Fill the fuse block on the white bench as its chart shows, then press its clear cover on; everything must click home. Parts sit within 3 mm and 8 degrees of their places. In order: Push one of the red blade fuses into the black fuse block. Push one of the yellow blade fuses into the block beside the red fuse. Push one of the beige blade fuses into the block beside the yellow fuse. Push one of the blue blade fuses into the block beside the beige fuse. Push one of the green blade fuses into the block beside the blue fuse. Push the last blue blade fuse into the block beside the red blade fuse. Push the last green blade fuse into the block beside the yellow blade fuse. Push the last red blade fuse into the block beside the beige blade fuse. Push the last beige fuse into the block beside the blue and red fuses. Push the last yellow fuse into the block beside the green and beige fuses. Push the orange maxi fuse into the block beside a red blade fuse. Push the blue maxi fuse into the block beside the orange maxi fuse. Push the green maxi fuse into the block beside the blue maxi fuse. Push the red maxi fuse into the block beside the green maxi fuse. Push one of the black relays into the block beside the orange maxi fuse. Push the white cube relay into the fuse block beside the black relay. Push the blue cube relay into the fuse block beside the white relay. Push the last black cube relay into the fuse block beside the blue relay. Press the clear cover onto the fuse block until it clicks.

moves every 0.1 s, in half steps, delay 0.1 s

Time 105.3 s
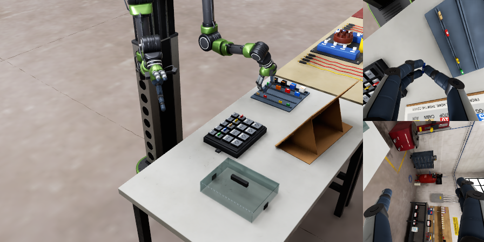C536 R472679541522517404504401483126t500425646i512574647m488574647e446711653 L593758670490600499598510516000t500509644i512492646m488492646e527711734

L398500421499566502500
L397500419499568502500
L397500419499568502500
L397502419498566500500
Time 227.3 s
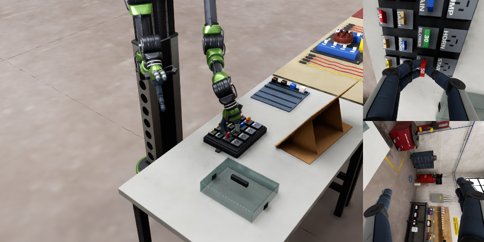C536 R472679541523517404504401483126t500425646i512574647m488574647e446711653 L542767591491599508575512435002t500509644i512490646m488489646e528695683

hold
L501512504t500480490i500521489
L501522506
L499528506
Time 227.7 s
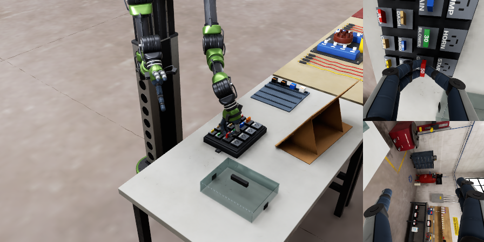C536 R472679541523517404504401483126t500425646i512574647m488574647e446711653 L542768591491599508575512435002t500509644i512490646m488490646e528695683

L500530508
L498528509
hold
Lt500477487i500518492m500519492
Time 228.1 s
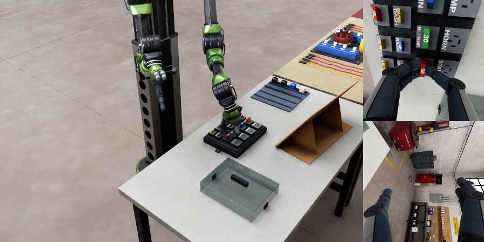C536 R472679541523517404504401483126t500425646i512574647m488574647e446711653 L542770591491599508575512435002t500509644i512490645m488490646e528694683

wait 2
L500512508t500483491i500515494m500515494
L501506506500500500500t500494497i500505498m500505498
L501502504t500501500i500499500m500499500
L501498504t500502500i500498500m500498500
L501496504t500503500i500498500m500498500
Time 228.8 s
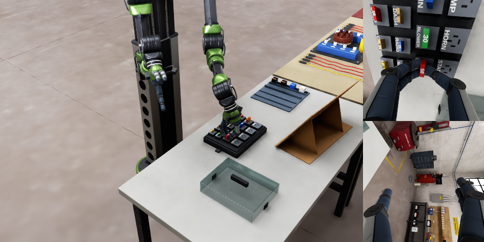C536 R472679541523517404504401483126t500425646i512574647m488574647e446711653 L542770591491599508575512435005t500510644i512487646m488487646e528695683

L501488506t500504500i500497500m500497500
L506462515500494500500t500514501i500487500m500488500
L515438531500488500500t500517501i500486500m500486500
L535438562500480500500t500514501
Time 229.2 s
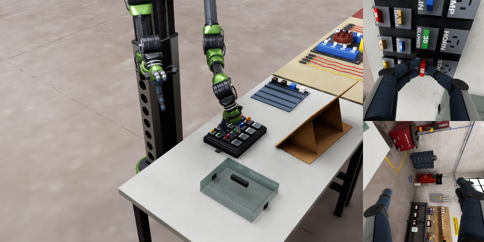C536 R472679541523517404504401483126t500425646i512574647m488574647e446711653 L542768591491599508575512435016t500516644i512483646m488483646e528696684

L553456595500472498500t500507501
L566478616500466498500t500503501i500497501
L571490623500462498500
L572496625500462498500m500499500
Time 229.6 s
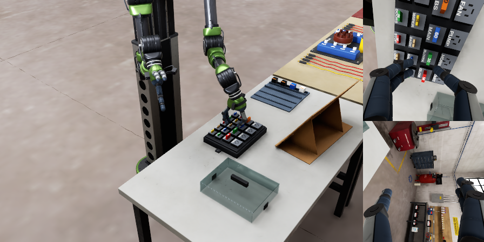C536 R472679541523517404504401483126t500425646i512574647m488574647e446711653 L551759607490599505585511449041t500530645i512471646m488472646e530705701

L572500625500462498500
L570500625501464498500
L572500625501464498500
L571500623501464498500
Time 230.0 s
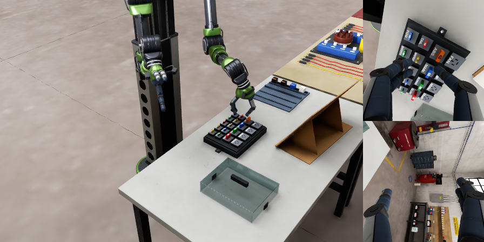C536 R472679541523517404504401483126t500425646i512574647m488574647e446711653 L562759625490599502594510467042t500530646i512471647m488471646e530709714

L570500624502462500500
L570500624501462498500
L570500624501462498500
L570500624501464498500
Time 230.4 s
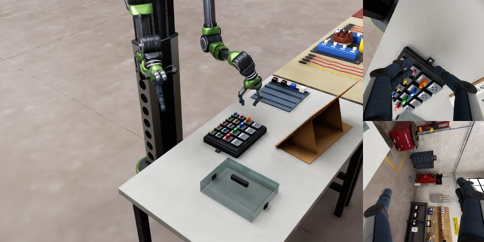C536 R472679541523517404504401483126t500425646i512574647m488574647e446711653 L576759649491600500599509491042t500530646i512471647m488471646e528711730

L571500623501464498500
L571498623501464498500
L571498621501462498500
L569500622501462498500
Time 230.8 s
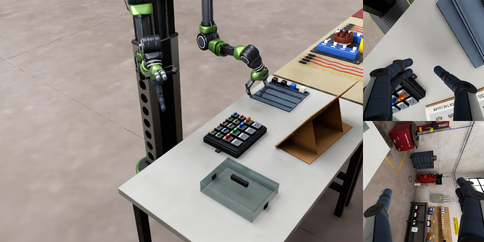C536 R472679541523517404504401483126t500425646i512574647m488574647e446711653 L588759670491600498599509513042t500530646i512471647m488471646e523711738

L569500622501462498500
L570500624501464496500
L570500624503464495500
L571500623503464497500
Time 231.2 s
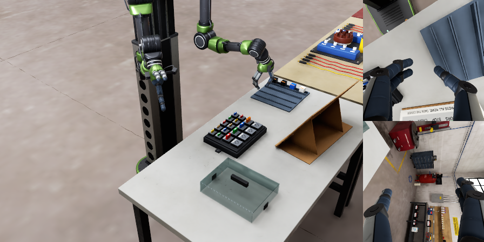C536 R472679541523517404504401483126t500425646i512574647m488574647e446711653 L599759688492600496594508533042t500530646i512471647m488471646e521711740

L571498621503464497500
L571498621503462497500
L571500623503462497500
L571504623503462497500
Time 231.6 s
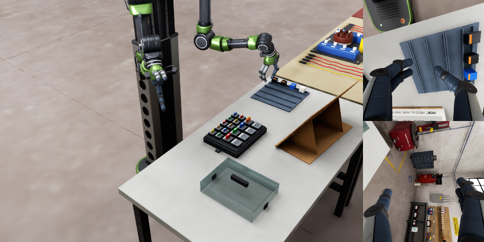C536 R472679541523517404504401483126t500425646i512574647m488574647e446711653 L612759712494600496583507555042t500530646i512471647m488471646e522711737

L571512619503464497500
L561528605503468497500
L551544587503472497500
L531546554501480498500
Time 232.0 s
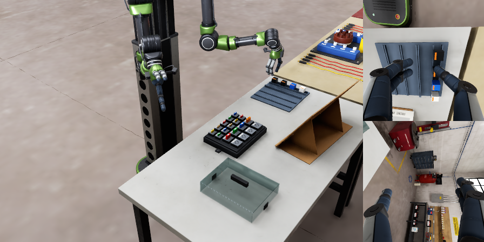C536 R472679541523517404504401483126t500425646i512574647m488574647e446711653 L623762731496600496570506571042t500530646i512471647m488471646e529711736

L514538525502490500500
L504522507
L500512500
L500506500
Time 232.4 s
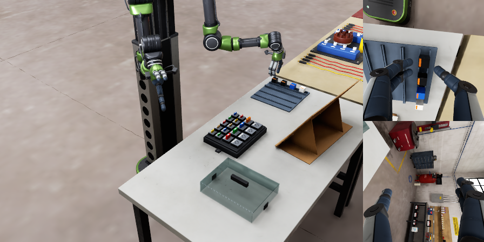C536 R472679541523517404504401483126t500425646i512574647m488574647e446711653 L627768736496600496565505576042t500530646i512471647m488471646e531711736

hold
hold
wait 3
L496500499
hold
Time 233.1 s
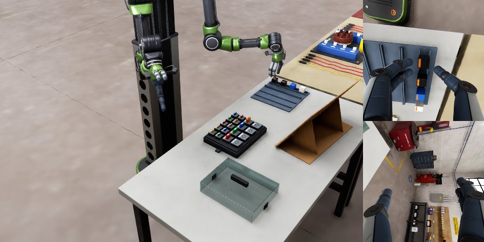C536 R472679541523517404504401483126t500425646i512574647m488574647e446711653 L627769736497600497566505575042t500530646i512471647m488471646e531711736

hold
hold
hold
L500516502
L500532502500500498500
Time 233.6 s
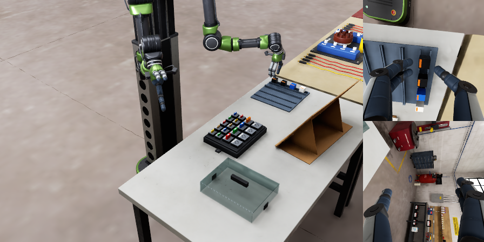C536 R472679541523517404504401483126t500425646i512574647m488574647e446711653 L626769736497600497566505575042t500530646i512471647m488471646e531711736

L500538502
L500534502
L499522502
L499514502
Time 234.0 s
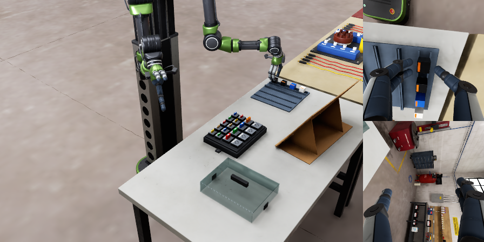C536 R472679541523517404504401483126t500425646i512574647m488574647e446711653 L627775736497600497566504575042t500530646i512471647m488471646e531711736

L498506500
hold
hold
hold
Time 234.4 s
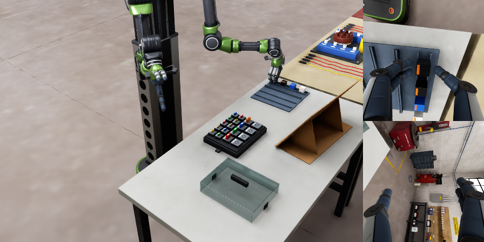C536 R472679541523517404504401483126t500425646i512574647m488574647e446711653 L627777736497600497566504575042t500530646i512471647m488471646e531711736

Lt500495500i500505500m500504500
Li500506500
Lt500495500i500506500m500504500
Lt500495500i500506500m500504500
Lt500495500i500506500m500504500
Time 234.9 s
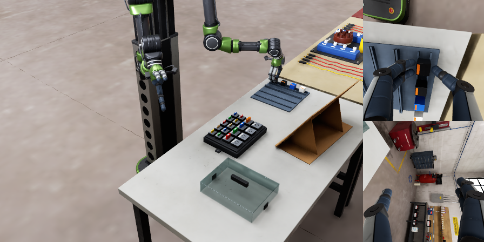C536 R472679541523517404504401483126t500425646i512574647m488574647e446711653 L627777736497600497566504575030t500524646i512477647m488476646e531711736

Lt500495500i500506500m500504501
Lt500497500i500503500m500504501
Lt500500499i500501499m500505500
Lt500494498i500505498
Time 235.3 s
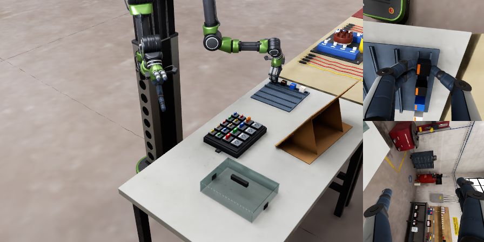C536 R472679541523517404504401483126t500425646i512574647m488574647e446711653 L627777736497600497566504575025t500522646i512480647m488479647e531711736

Lt500484494i500513495m500510496
Lt500475489i500520493m500517493
Lt500473487i500522491m500520491
L499492502t500474488m500520492
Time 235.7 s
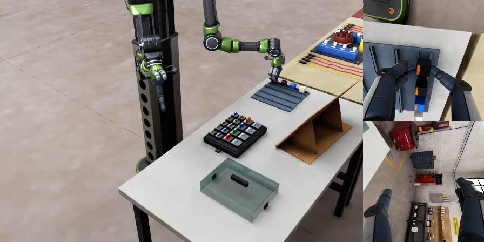C536 R472679541523517404504401483126t500425646i512574647m488574647e446711653 L627777736497600497566504575022t500519644i512481647m488480647e531711736

L499462502500504500500t500475489
L498428499500510500500i500523491
L492400481500522500500
L482394459500534500500
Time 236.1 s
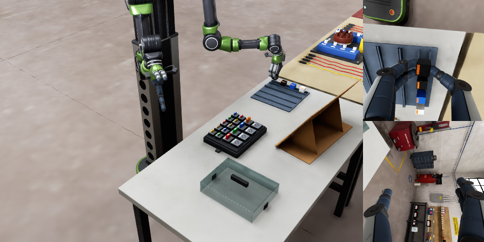C536 R472679541522517404504401483126t500425646i512574647m488574647e446711653 L627767735497600497569504572021t500519644i512481647m488480647e530711736

L469412427500540500500
L459440401500544500500
L453470384500544500500
L451486378498544500500
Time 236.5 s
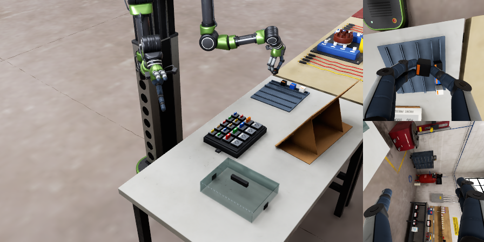C536 R472679541522517404504401483126t500425646i512574647m488574647e446711653 L621755720497600498585503552021t500519644i512481647m488480647e525711736

L449496376499544502500
L448498374499542502500
L448500374498542500500
L450500374498544500500
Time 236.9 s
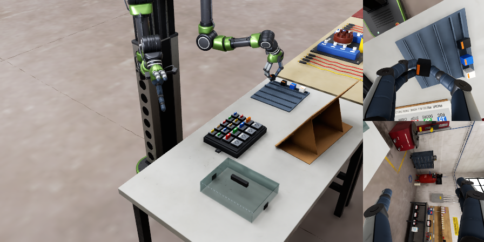C536 R472679541522517404504401483126t500425646i512574647m488574647e446711653 L612754699496600499596504529021t500519644i512481647m488480647e524711737

L450500374498544500500
L450500374498544500500
L450500374498544500500
L448500374498544500500
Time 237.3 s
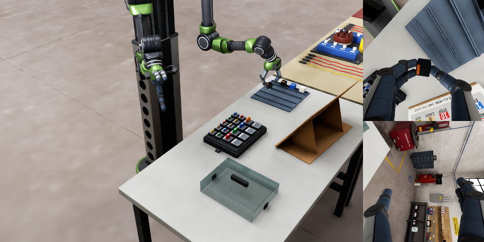C536 R472679541522517404504401483126t500425646i512574647m488574647e446711653 L604754677496600501600504503021t500519644i512481647m488480647e526711735

L448500372498544500500
L448500374499542502500
L450500374499542502500
L450500374499544502500
